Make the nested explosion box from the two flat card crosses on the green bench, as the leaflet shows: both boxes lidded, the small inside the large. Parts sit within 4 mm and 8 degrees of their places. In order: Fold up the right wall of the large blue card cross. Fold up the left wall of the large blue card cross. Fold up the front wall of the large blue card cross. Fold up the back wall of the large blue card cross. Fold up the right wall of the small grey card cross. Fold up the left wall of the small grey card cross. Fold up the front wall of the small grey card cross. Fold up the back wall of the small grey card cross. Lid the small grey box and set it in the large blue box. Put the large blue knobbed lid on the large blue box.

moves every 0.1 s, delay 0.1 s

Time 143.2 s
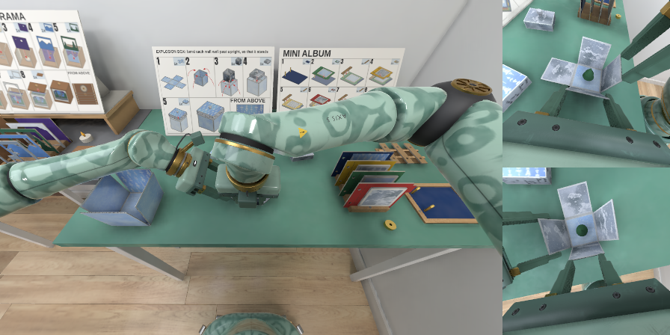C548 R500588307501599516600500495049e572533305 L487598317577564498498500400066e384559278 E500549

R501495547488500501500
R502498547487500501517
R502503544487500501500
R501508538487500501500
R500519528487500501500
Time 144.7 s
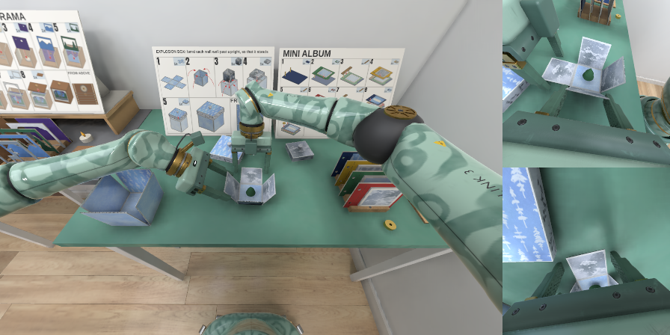C548 R502607339499597474600500495086e557544306 L487598318577564498498500400066e384559279 E500549

hold
hold
R500502500500500500495
R500502500500500500489
R501502501
hold
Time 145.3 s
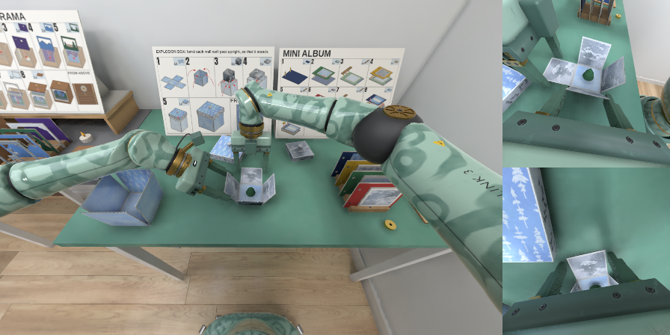C548 R502607339499597474600500496075e556544306 L487598317577564498498500400066e384559279 E500549

R502502501
hold
R502502501500500500482
hold
hold
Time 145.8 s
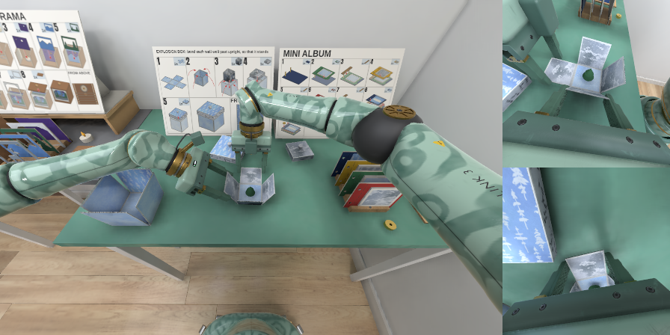C548 R502607339499597474600500495066e556544306 L487598318576564498498500400066e384559279 E500549

hold
R501501500
R501498500
R501494499
R500488497 L500500499
R499484495
R499483493
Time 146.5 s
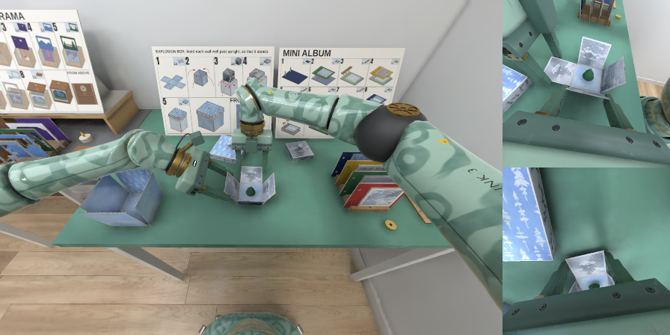C548 R502604339499597475600499495066e558542306 L487598317577564498498500400066e384559278 E500549

R500484492e507496500
R500486491
R500489491
R500491493
R500495495499499501512
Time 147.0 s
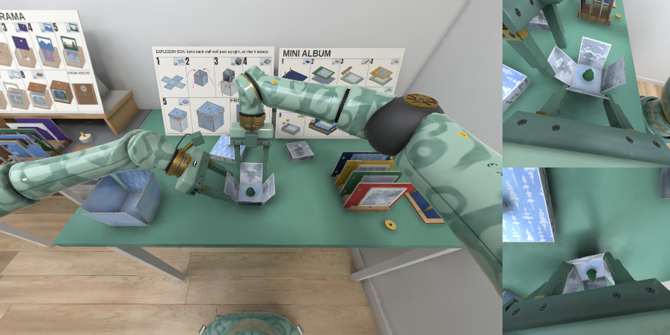C548 R502597335499597475600499495066e561539306 L487598317577564498498500400066e384559278 E500549

hold
hold
R500500500500500500500
R500500503500500500495
R500502509
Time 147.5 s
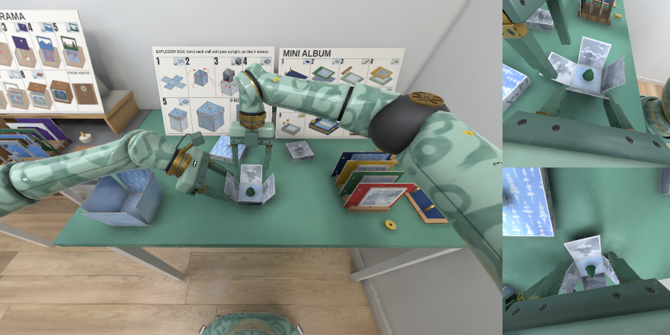C548 R502596334499597474600500496078e561539306 L487599317577564498498500400066e384559278 E500549

R500505518500500500479
R501509527
R501513526500500500475
R500517519
R500516508501500500497
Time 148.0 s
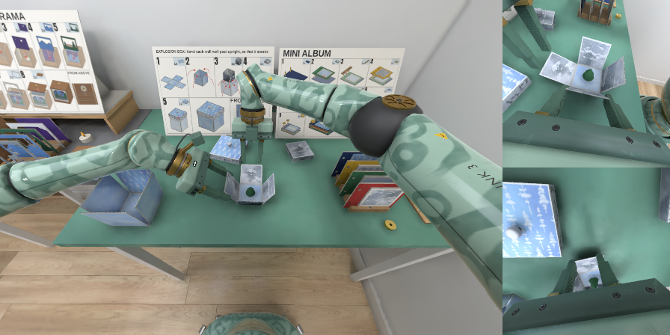C548 R502601345499596473600500496027e549542305 L487599317577564498498500400066e384559278 E500549

R500510497
R501501491
R500492488
R500486486
R499483482
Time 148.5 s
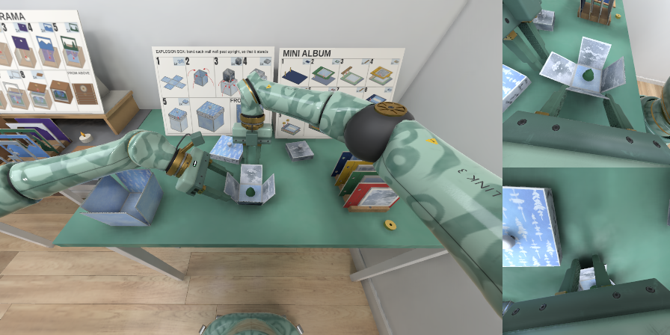C548 R502602343499597475600500496024e555541305 L487599317576564497497499400066e384559278 E500549

R500483478
R500486475
R500491474500500499500
R499496474501500500500
R499501475501500500500
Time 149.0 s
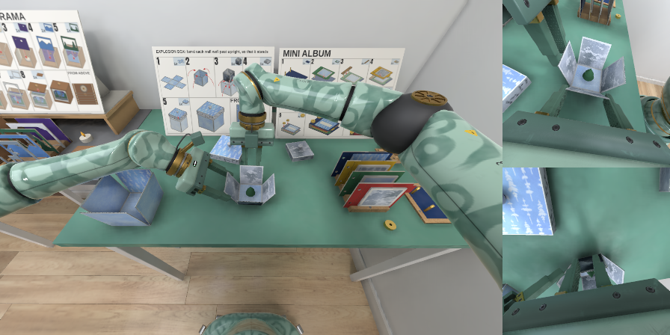C548 R502595331499597475600500496024e565539306 L487599317577564498498500400066e384559278 E500549

R500504478501500500500
R500505484501500500500
R500503490
R500501495500500500500
hold
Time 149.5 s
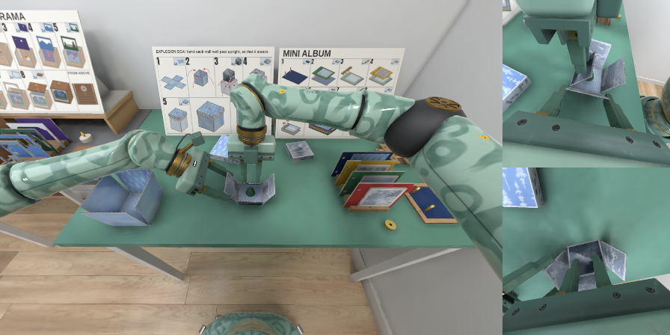C548 R501597322499597478600500495024e569541305 L487599317577564498498500400066e384559278 E500549

hold
R500500500
hold
hold
hold
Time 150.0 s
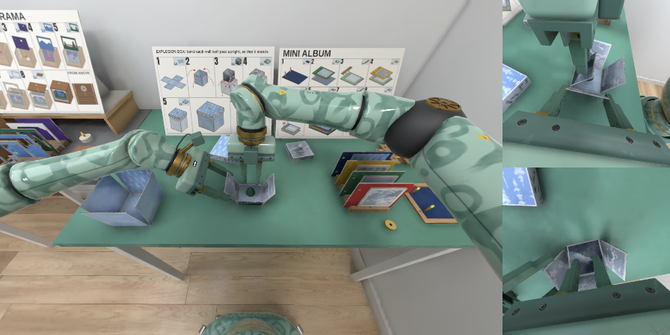C548 R501597322499597477600500496024e568541305 L487599317577564498498500400066e384559278 E500549

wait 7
R500499501
R500497505
R500495511499500500500
R501494520498500500500
R501497526498500500500
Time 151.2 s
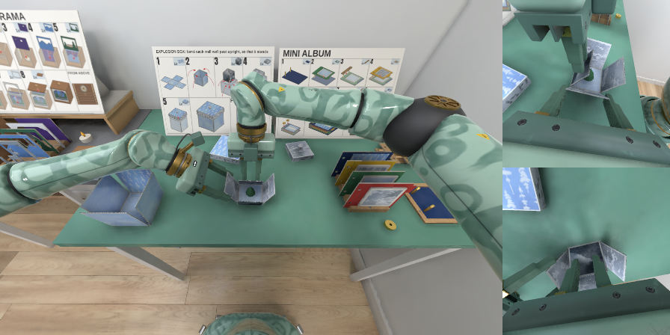C548 R501596326499597476600500496024e566539306 L487599317577564498498500400066e384559278 E500549

R500502528
R500505525499500500500
R501505518
R501503510
R501501504
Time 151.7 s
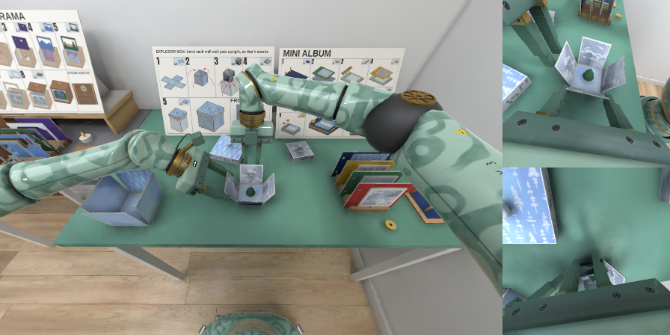C548 R502598338499596473600500496024e557539306 L487599317577564498498500400066e384559278 E500549

hold
hold
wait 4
R499499499
hold
R500500499
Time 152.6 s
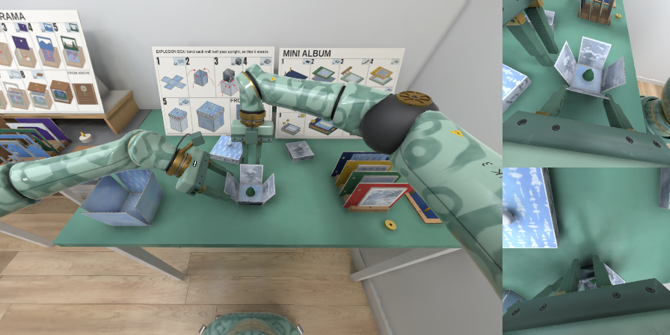C548 R502598339499597474600500496024e557539306 L487599317577564498498500400066e384559278 E500549

hold
hold
R500491498502500500500
R501481496504500500500
R502471495506499500500 L501499499500500501500
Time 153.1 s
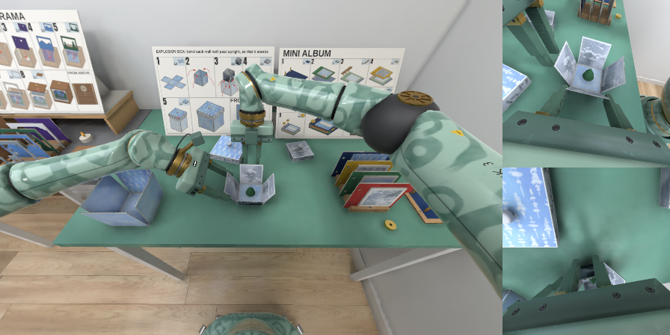C548 R502595338499597476600500496024e560536306 L487599317577564498498500400066e384559278 E500549

R504467494507497501500 L501499499500500503500
R509473495508493502500 L502498499501498505500
R514483495508489502500e524494498 L503498498501496507500
R517490496509486503500e528497497 L503499495500491507500
R518495496509484503500e530498495 L503500493499486505500
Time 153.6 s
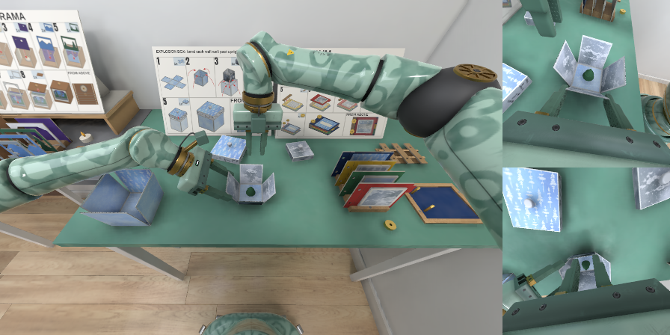C548 R507582336498600490600503509024e572530305 L488598317571570502502500400066e385556280 E500549

R518497496509484503500 L503499492500483502500
R518497496508484504500 L502499492500483500500
R518497497509484504500 L502500492500482500500
R518496496509484503500 L502500492500482500500
R518496496509484503500 L501499493500486500500
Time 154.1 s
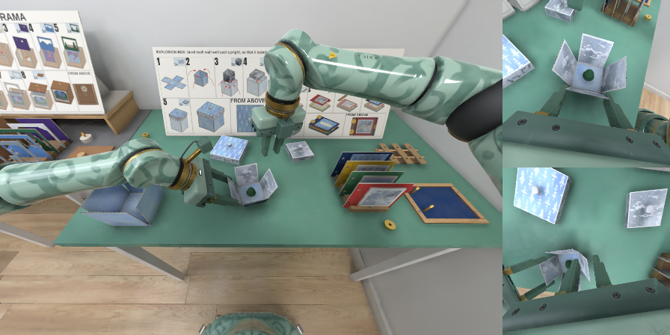C548 R516581335492599507592505539024e589530300 L489599313565573524534501406066e384558279 E500549

R518496496509484504500 L500499496500491500500
R518497496508484504500 L501500498500495500500
R516496495508484504500 L500500499500498500520
R512494491509484505500 L499498499
R508493487509485506500 L497494498
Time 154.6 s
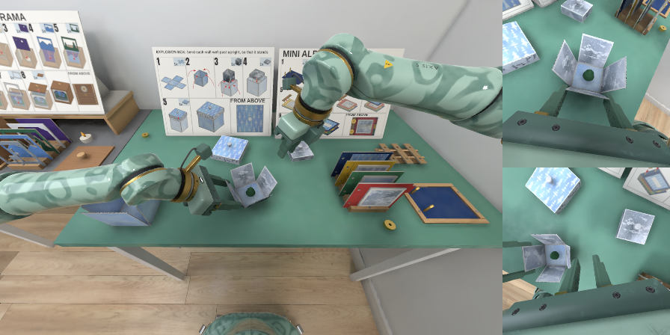C548 R526579332480596519575502566024e605532292 L489598311561572531545500411086e384559278 E500549

R502492481508486507500 L492485495
R497492476507486509500 L488476494
R494493474506486510500 L492468497499499501500e494478500
R493496473506486511518 L500465503e502476509
R493499474506487511500 L516473514498498503500
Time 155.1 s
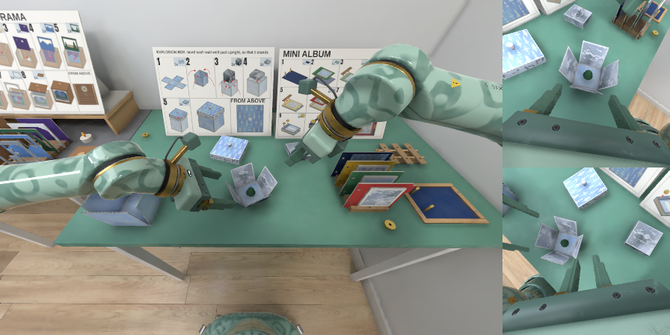C548 R525575321459588525554501584024e617538283 L485586310561573532546500411086e382550278 E500549

R494500475505488510517 L529483525497496504500
R496501481504490507500 L537492531497495504500
R497501487503493505500 L540498533497494504500
R498501493 L541500535497494505500
L541500534497495505500
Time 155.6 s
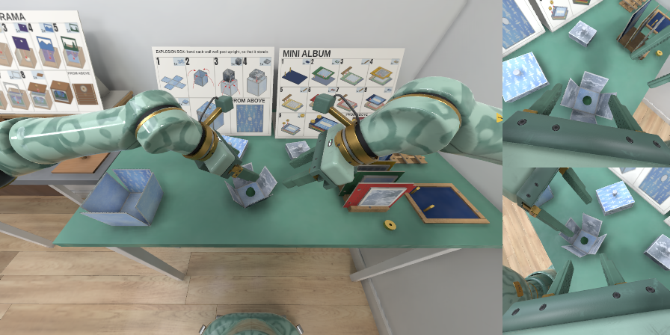C548 R522575310443579524538499592050e622543277 L503580325552579532553499415086e406545298 E500549

L541500534497495504500
L540500534497494504490
L540501534498494505500
L541502534498494505473
L540503533498494504500
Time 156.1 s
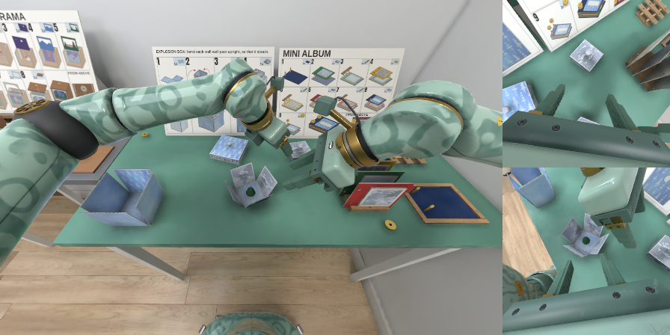C548 R522575310443579524538500592050e622543277 L525581344541586531561499421062e437540306 E500549

L536504531498495504492
L527504524499496503500
L517503515500497502500
L508501507
hold
